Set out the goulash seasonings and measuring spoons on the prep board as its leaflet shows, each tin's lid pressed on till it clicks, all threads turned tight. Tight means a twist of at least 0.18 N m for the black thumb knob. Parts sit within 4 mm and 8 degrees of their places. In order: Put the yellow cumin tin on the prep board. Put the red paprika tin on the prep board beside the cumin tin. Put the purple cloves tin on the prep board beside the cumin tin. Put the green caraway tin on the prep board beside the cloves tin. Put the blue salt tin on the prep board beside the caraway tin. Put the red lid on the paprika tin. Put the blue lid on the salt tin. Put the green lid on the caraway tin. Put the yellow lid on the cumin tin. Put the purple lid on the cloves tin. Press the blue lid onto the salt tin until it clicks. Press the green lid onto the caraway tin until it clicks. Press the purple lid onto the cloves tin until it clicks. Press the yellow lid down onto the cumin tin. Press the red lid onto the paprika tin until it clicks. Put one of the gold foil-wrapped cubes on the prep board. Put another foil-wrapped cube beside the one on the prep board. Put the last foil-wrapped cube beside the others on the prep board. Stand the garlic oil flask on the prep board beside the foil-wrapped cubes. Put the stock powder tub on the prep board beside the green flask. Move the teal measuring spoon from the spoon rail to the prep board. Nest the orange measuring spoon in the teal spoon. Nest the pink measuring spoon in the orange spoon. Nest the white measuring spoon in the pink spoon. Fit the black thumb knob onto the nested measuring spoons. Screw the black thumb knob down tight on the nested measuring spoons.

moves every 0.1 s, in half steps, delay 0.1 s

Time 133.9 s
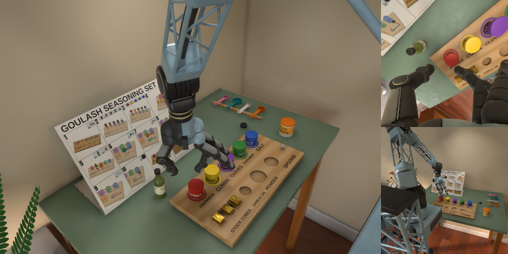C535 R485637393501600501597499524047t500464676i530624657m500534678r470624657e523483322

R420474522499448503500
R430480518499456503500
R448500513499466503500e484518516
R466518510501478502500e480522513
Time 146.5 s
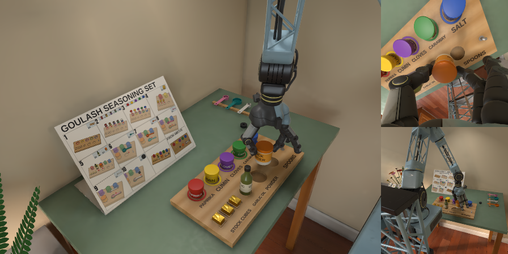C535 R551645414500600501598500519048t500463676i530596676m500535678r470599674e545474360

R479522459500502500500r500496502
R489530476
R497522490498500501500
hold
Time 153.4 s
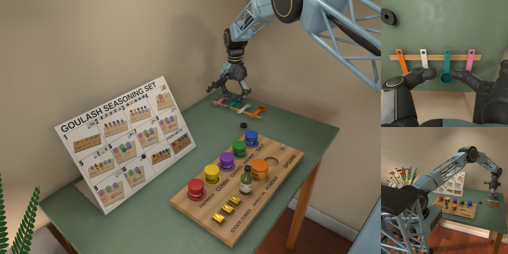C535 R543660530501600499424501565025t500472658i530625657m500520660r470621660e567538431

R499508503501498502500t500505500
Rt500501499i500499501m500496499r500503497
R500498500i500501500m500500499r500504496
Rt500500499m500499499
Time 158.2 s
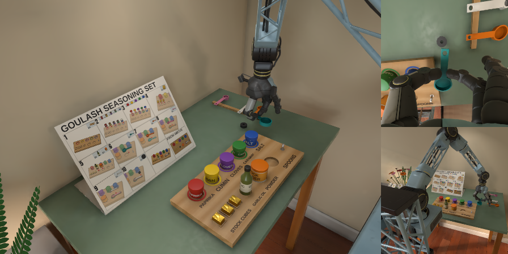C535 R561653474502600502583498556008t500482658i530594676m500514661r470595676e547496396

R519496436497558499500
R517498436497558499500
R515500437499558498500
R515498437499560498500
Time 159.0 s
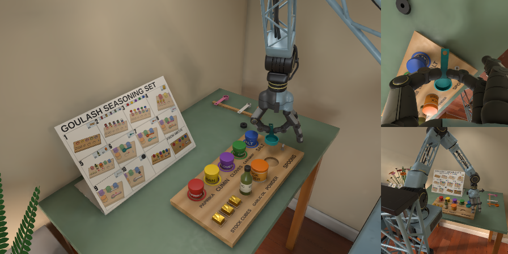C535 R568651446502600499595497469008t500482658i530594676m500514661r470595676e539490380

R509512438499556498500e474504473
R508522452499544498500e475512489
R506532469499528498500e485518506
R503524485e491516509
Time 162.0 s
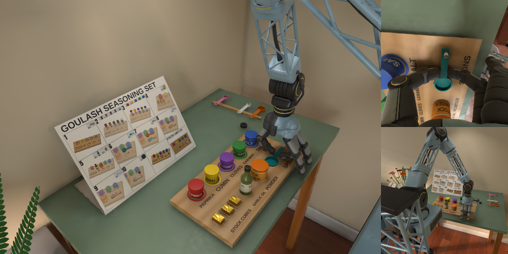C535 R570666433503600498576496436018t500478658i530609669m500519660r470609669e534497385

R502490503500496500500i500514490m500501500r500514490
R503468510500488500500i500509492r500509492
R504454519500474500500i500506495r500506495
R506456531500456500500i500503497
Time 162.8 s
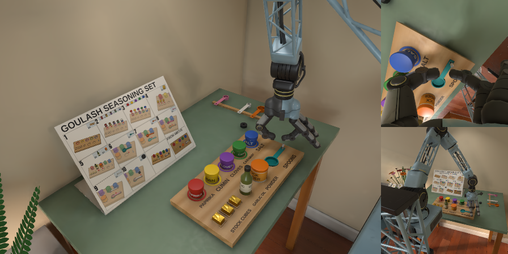C535 R572654445504600499599496484020t500477658i530624657m500520660r470624657e541490384

R503494551500440500500e525500525
R503498551500442500500
R499500551500442500500
R497504552502440499500
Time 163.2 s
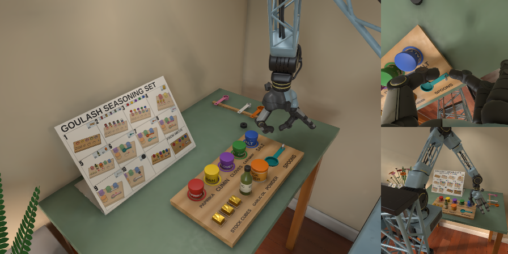C535 R573653456504600501595496530020t500477658i530624657m500520660r470624657e547491390

R498504554502440499500
R498504554502442499500
R497504552501442502500
R495502553501440502500
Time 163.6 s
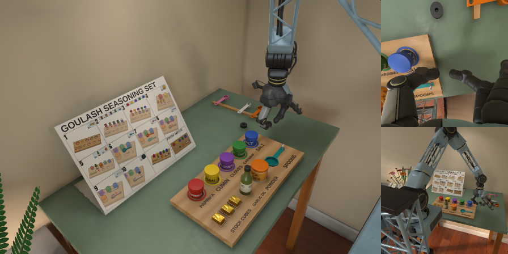C535 R572654467504600503573495569020t500477658i530624657m500520660r470624657e553492397

R496502555502440499500
R495504553502442499500
R494504551503442501500
R497504552503442501500
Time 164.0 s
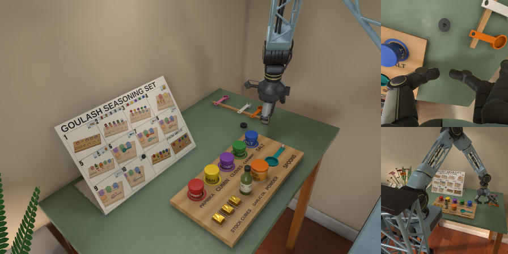C535 R571655479503600505535494594020t500477658i530624657m500520660r470624657e561495404

R497504552501440502500
R495506553501440502500
R496506555503442501500
R497504552503442501500e535520531
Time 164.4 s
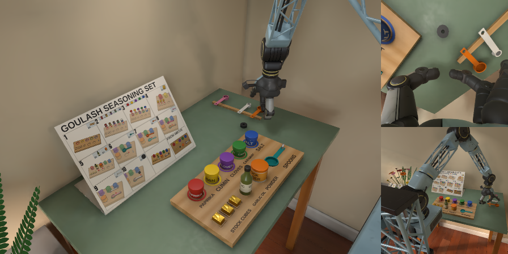C535 R570656491500600506490494599020t500477658i530624657m500520660r470624657e570498412

R495504553503440501500
R495504553503440501500
R496504555501442502500
R495506553501442502500
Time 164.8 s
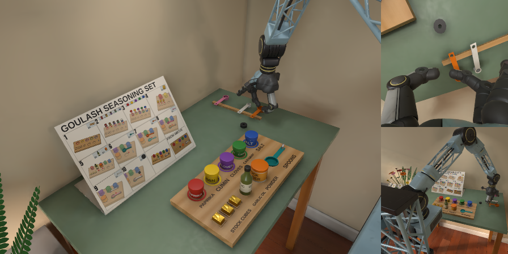C535 R569657503497600506447493585020t500477658i530624657m500520660r470624657e578504419

R497514548502446503500
R498526538502458503500
R500526525501474502500
R497514511
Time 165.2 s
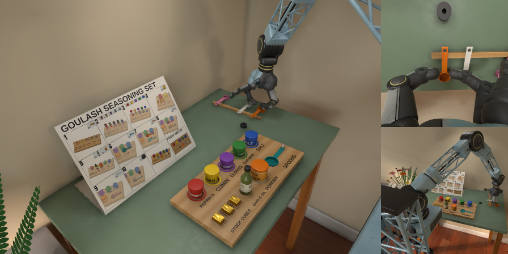C535 R568662511494600505423492563020t500477658i530624657m500520660r470624657e585511426

R498502501503498501500
hold
R500500500
R500504500
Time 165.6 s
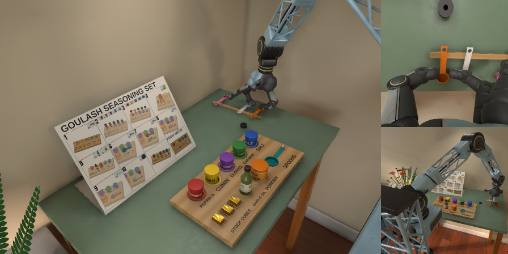C535 R568662511493600506422491562020t500477658i530624657m500520660r470624657e586511426

R500510500
R502518499
R500526500
R499528498
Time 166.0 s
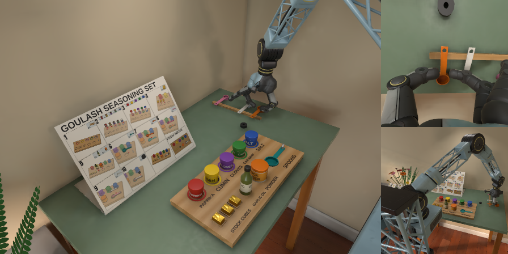C535 R568666511493600506422491562020t500477658i530624657m500520660r470624657e586514428

R499520498
R500512500t500503500m500497500
R500508500t500505500m500495500
Rt500505500m500495500
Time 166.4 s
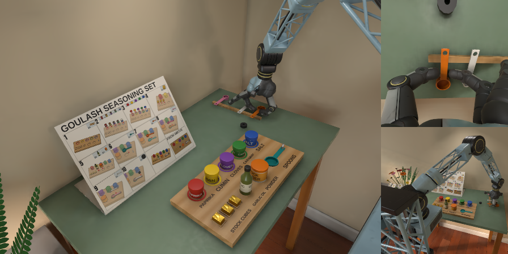C535 R568669511493600506422491562015t500479658i530624657m500518660r470624657e585516429

Rt500504500m500495500
Rt500504500m500496500
Rt500501500m500499500
Rt500501498i500498502m500495497r500498501
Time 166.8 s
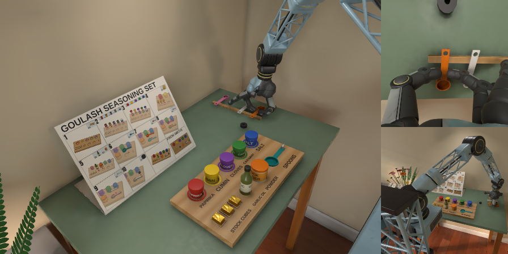C535 R568669511493600506422491562009t500483658i530624657m500515661r470624657e585516429

Ri500496504r500496503
R500498500t500502498i500495504m500494497r500495504
R500490500t500503499i500494505r500496504
R500480500i500495504m500494498r500495504
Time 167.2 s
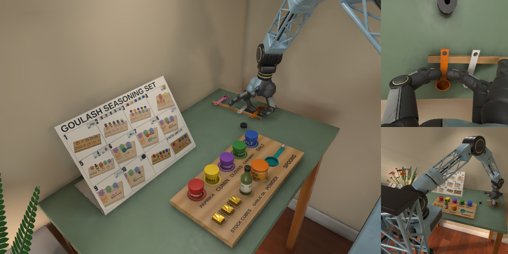C535 R568669511493600506422491562008t500482657i530619661m500513660r470620661e585516428

R500472500t500504498i500495504m500494497r500494504
R500468500t500505498i500495504m500493496r500497503
R500466500i500495503m500492496r500496503
R500474500i500496503r500495503
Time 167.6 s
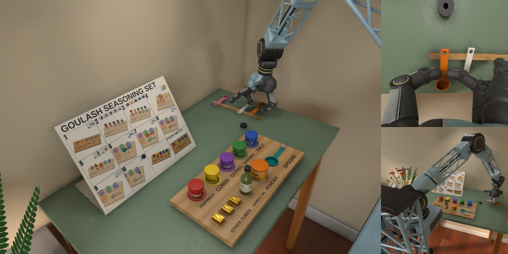C535 R568662511493600506422491562007t500483657i530613666m500513660r470615665e586511426

R500488500i500496502r500497502
Ri500496502r500496502
Ri500496502r500496502
Ri500497502r500495503
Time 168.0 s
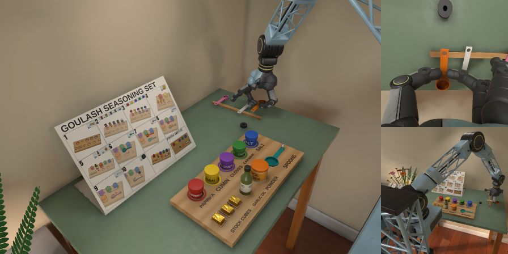C535 R568661511493600506422491562006t500483658i530608669m500513660r470609669e586510426

R501492493500510500500i500497502m500492496r500496502
R501480477500526500500i500496502r500496502
R500474463500542500500i500496502r500496502
R501482453499552498500i500497502r500497502
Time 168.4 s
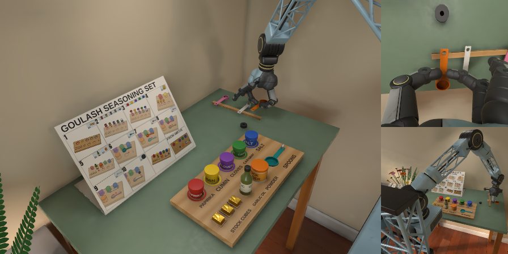C535 R568657507494600507435491575006t500483658i530604671m500512660r470604671e583505422

R500492452499558498500i500497502r500497502
R501496449497560499500i500497502r500497502
R501494449497558499500i500497502r500497502
R501494449497558499500i500497502r500497502e445482464
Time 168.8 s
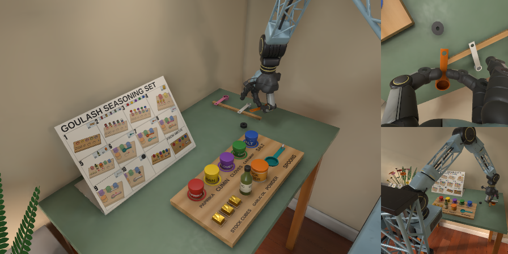C535 R569656496498600508474492596006t500483658i530601673m500513660r470601673e574499415

R499494450497558499500i500497501e444484465
R500494447497558499500i500497501r500498501e451486466
R501494449499558498500r500498501e455486465
R502494451499558498500e455488465
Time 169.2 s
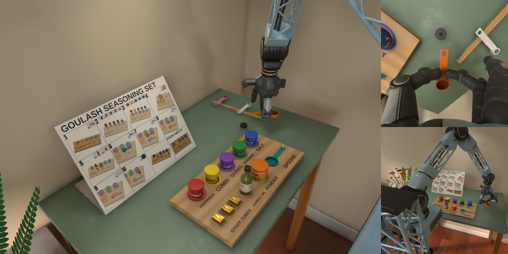C535 R569655485501600507518493598006t500483658i530597675m500513660r470598675e563496407

R499494450497558499500i500499501m500492495r500498501
R501496449497558499500
R502494451497558499500
R502494451497560499500
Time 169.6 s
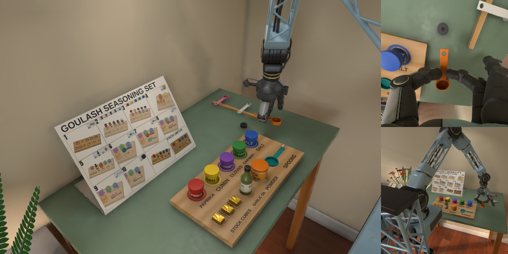C535 R569653474504600505559494581006t500483658i530597676m500513660r470597676e555493399

R501496449498560501500
R499496450498558501500
R502496451498558501500
R502498451497558499500
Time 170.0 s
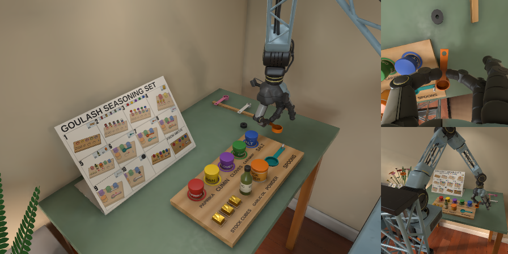C535 R570652463504600502589495546006t500483658i530596676m500513660r470596676e548492393

R501500449499558498500
R501500449500558500500
R501498449500558500500t500502499i500503498m500495497r500503498
R504498450498558501500i500507496r500507496
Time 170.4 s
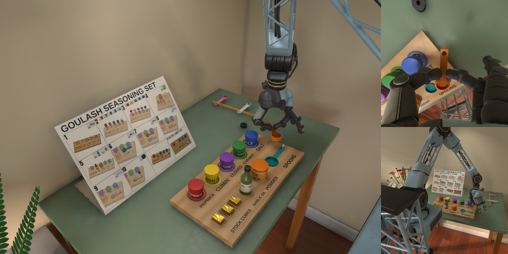C535 R570652452504600500600496503006t500483658i530597676m500513660r470597675e542491386

R503500448498558501500i500509495r500509495e473500469
R503500448500558500500i500509495r500509495e473500469
R501500449500558500500e474498471
R501504449500558500500e479500475
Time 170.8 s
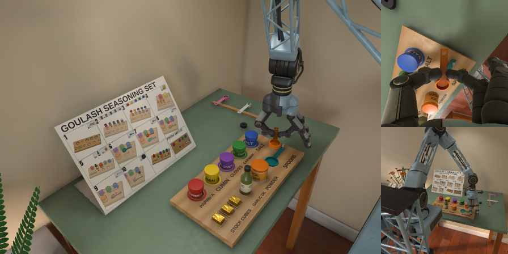C535 R570652441503600499591497460006t500483658i530607670m500513660r470607670e537490379

R502516455500552500500i500503499r500503499e480508484
R504528466500538500500e484516500
R503530480500522500500
Ri500501499r500500499
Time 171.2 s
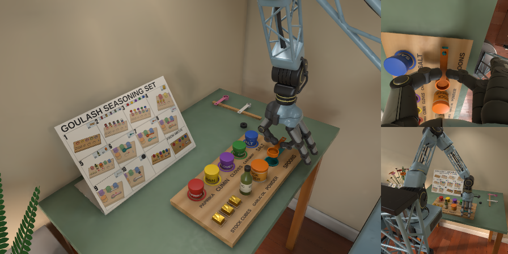C535 R571657433503600498575497434006t500483658i530610669m500513660r470610669e534492378

R499502498i500503498r500502498
Ri500502498r500501499
hold
R500502500497500499500
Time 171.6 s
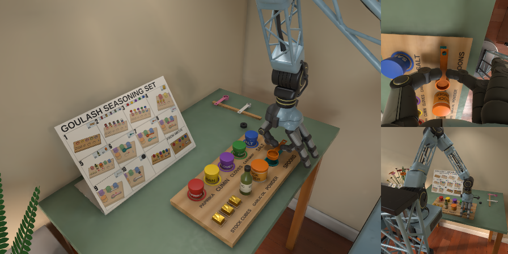C535 R571657433503600498575497434006t500483658i530611667m500513660r470611668e534493378

R499506498495498496500i500498501r500499501
R497510499495496496500
R498514501498498497500
R501516502
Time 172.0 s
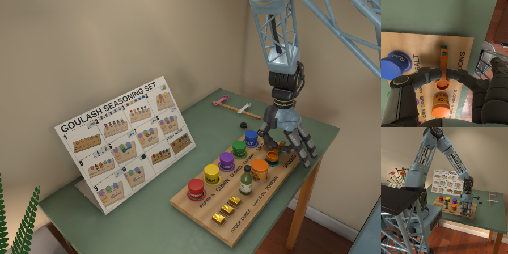C535 R570659433505600495576493435006t500483658i530610668m500513660r470610668e531496379

R500516500
R500516500
R500514500
R500512500
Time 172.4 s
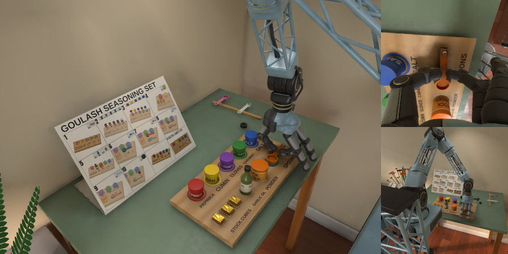C535 R570663433505600495576493435006t500483658i530610668m500513660r470610669e530498381

R500510500
R500508500
hold
hold
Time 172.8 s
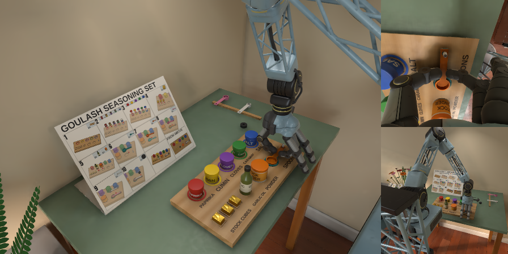C535 R570665433505600496576493435006t500483658i530610668m500513660r470610669e530499382

hold
Rt500501499m500497498
R500502500t500501500m500499500
Rt500499500m500501500
hold
Rt500498500m500502500
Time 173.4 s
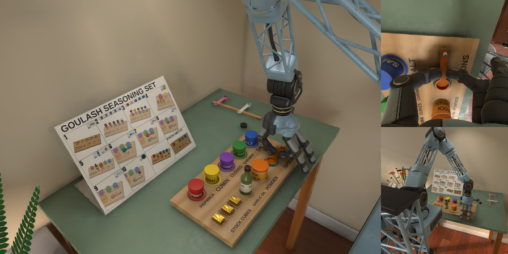C535 R570665433505600496576493435007t500482658i530610668m500513660r470610669e531499382

Rt500498500m500502500
Rt500495500m500505500
Rt500494500i500507495m500506500r500507495
Ri500511492r500511492
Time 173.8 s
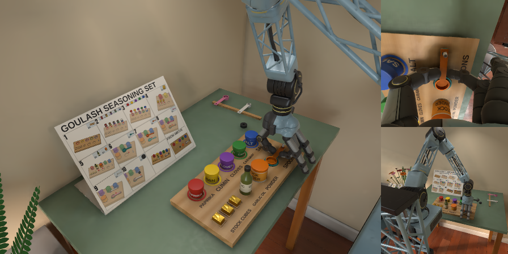C535 R570665433505600496576493435016t500478658i530611668m500517660r470611668e531499382

Rt500499500i500512491r500512491
R502496499500498500500i500509493r500508493
R504478503500488500500r500504496
R507462508500476500500t500499500m500501500r500503497
